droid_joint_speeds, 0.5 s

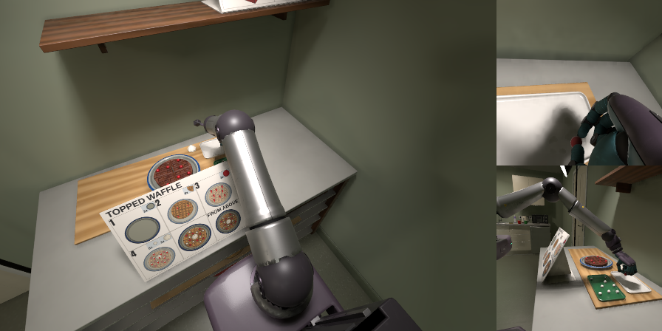R joints 10 69 4 56 -49 36 77, 756 -165 64, 0 0 -100, 63 -77 0, 3, tips 18 33 106, 18 58 108, 7 44 68, -10 41 61, -22 40 55. Torso joints 745. Base. Camera 11 115 807, 56 -32 -76, -49 -87 0

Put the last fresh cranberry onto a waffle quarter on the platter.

[-0.45, -0.04, -0.11, 0.08, 0.08, 0.36, 0.58, 0.99, 0.000, 0.000, 0.000, 0.000, 0.000, 0.000, 0.000, 0.000, 0.000, 0.000, 0.000, 0.000, 0.000, 0.000, 0.000, 0.000, 0.000, 0.000, 0.000]
